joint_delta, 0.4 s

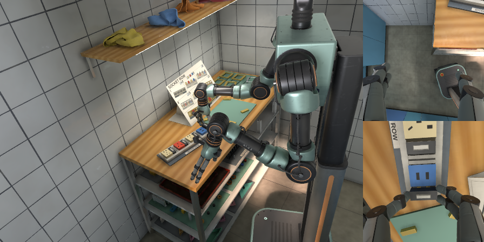R joints 17 3 74 2 -92 34, 510 -257 60, 0 0 -100, 83 -56 0, 50, tips 0 -34 146, 12 33 146, -12 33 146. L joints -12 5 135 5 -105 72, 385 249 216, 29 0 -96, -35 -93 -11, 126, tips 0 75 145, 12 -74 147, -12 -74 147. Torso joints 885. Base. Camera 134 1017 1011, 32 -77 -56, -95 -28 -15

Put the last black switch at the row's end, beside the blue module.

R502498470498528499485t500508499i500495499m500494499 B500500500
